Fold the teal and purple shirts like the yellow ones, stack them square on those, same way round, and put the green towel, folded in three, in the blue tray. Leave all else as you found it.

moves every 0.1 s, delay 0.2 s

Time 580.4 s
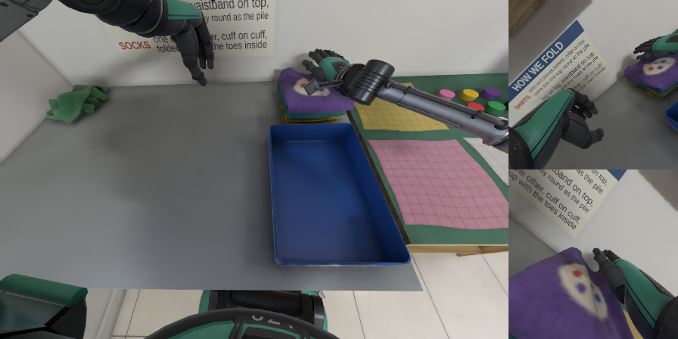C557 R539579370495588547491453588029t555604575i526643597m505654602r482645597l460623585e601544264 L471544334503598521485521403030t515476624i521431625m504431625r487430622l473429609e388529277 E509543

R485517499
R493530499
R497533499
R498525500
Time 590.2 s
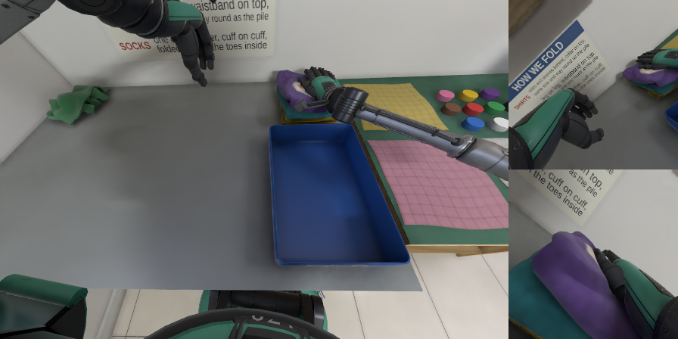C557 R543592373498588547495453588030t555603575i526643597m505653602r482645597l460623585e600550263 L471544334503598521485521403030t515476624i521431625m504431625r487430622l473429609e388529277 E509543

R499464500500499500500e505481503
R499460496500497500500e508479500
R497463491499495500500
R495464484498493500500
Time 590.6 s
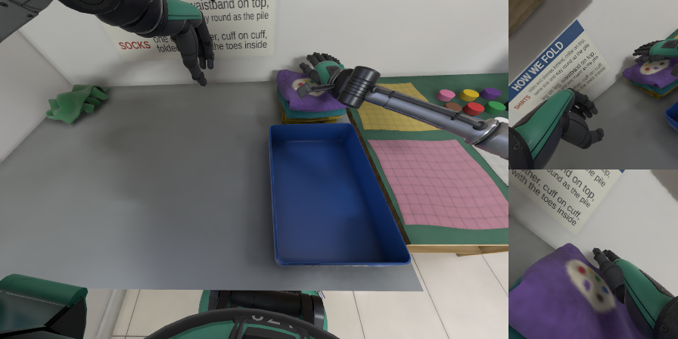C557 R542579373497588547494453588029t555604575i526643597m505653602r482645597l460623585e602544264 L471544334503598521485521403030t515476624i521431625m504431625r487430622l473429609e388529277 E509543

R494466479498493500500
R493466474498493500500
R493468473499493500500
R494473478499494500500
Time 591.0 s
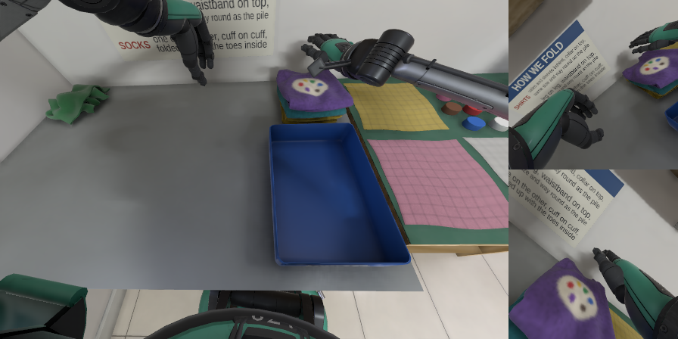C557 R540565365493589545486455588029t556604574i526643597m505653602r482645597l460623585e607537260 L471544334503598521485521403030t515476624i521431625m504431625r487430622l473429609e388529277 E509543

R496480485499495500500e507487493
R498489493
R499496497499499500500
R500500499
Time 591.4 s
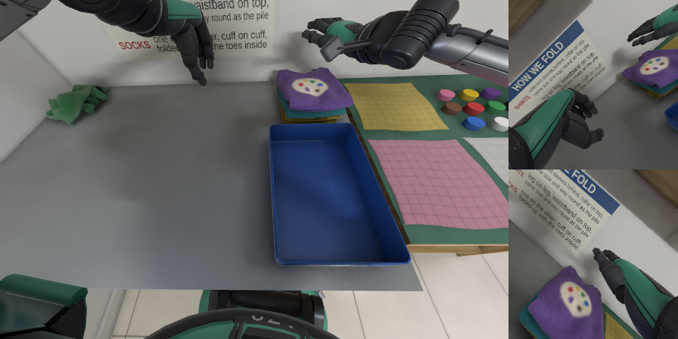C557 R538557358490589544480455587029t556604574i526643597m505653602r482645597l460623585e610532257 L471544334503598521485521403030t515476624i521431625m504431625r487430622l473429609e388529277 E509543

hold
hold
Rt503498501i500499502
Rt519481511i498492509m500493506r500498503
Rt521453530i496477520m500479516r502490510l502497504
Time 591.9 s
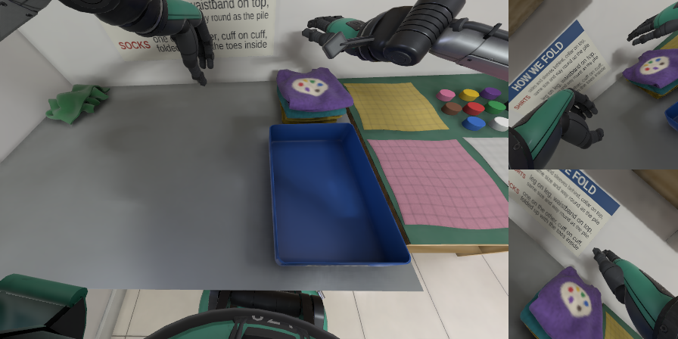C557 R538557358490590543480456588030t556603575i526643597m505653602r482645597l460623585e610532257 L471544334503598521485521403030t515476624i521431625m504431625r487430622l473429609e388529277 E509543

Rt500424544i495468524m499465521r503478518l505491510
Rt457409540i497476516m499469515r504474518l509485514
Rt445428522m500477508l509485513
Rt456461506i499492504m500486503r502483507
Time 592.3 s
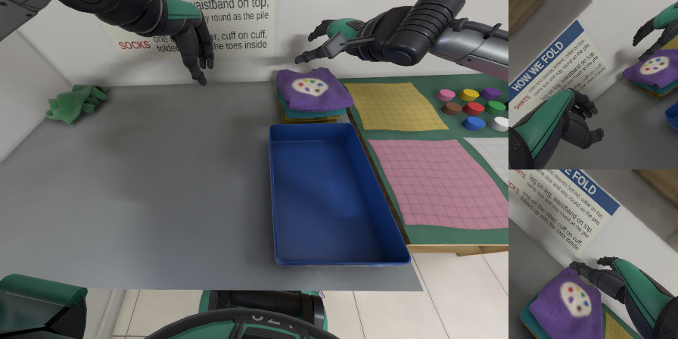C557 R538557358490590543480456588070t563532619i522614621m504621623r485625614l465615594e610532257 L471544334503598521485521403030t515476624i521431625m504431625r487430622l473429609e388529277 E509543

Rt481481497m500491501r501489504l503495503
Rt492491498
Rt494495498 B499502502
Rr500499500 B496511509
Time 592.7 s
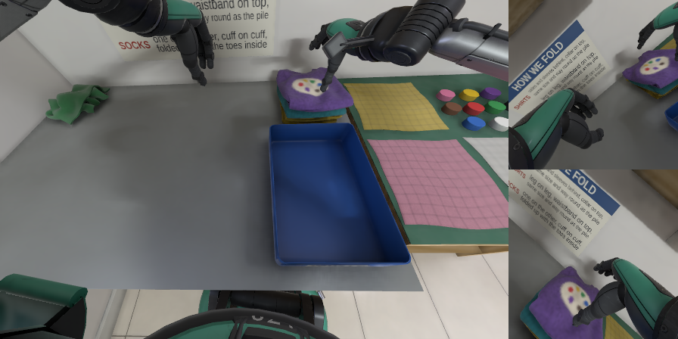C557 R538557358490590543480456588096t520490624i521606624m504606625r487608621l471602604e610532257 L471544334503598521485521403030t515476624i521431625m504431625r487430622l473429609e388529277 E509543

B492523520
B488534530
B484542537
B482547541
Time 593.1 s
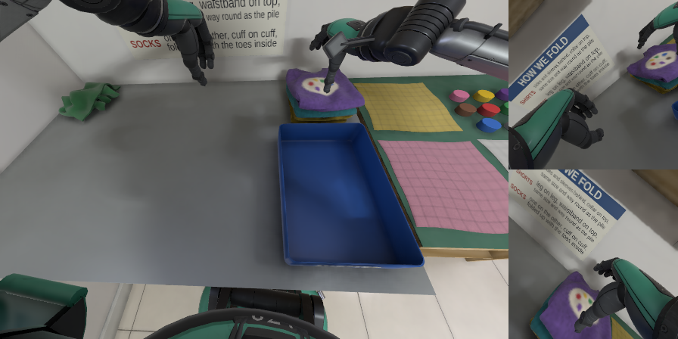C557 R538557358490590543480456588096t515488623i521606624m504606625r487607621l473601604e609532257 L471544334503598521485521403030t515476624i521431625m504431625r487430622l473429609e387529277 E509543

B481547542
B483543540
B486537534
B490528525
